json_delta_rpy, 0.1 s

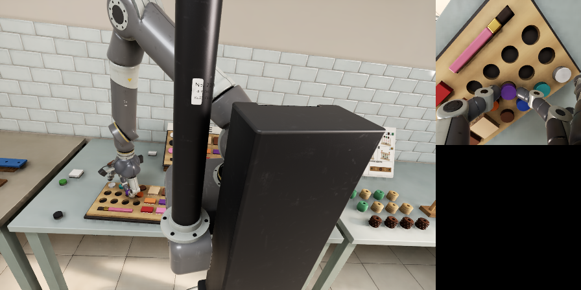R 415 320 46, 4 2 -100, 86 51 5, 24, tips 0 -24 176, 30 110 168, 0 23 178, -30 110 168. Base. Camera -347 206 689, 84 -27 -48, -24 -96 11

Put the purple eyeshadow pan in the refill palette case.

{"arm": {"grip": 0.14, "thumb": {"thumb_x": 0.0, "thumb_y": -1.5, "thumb_z": 0.7}, "middle": {"middle_x": 0.0, "middle_y": 2.0, "middle_z": 1.0}}}
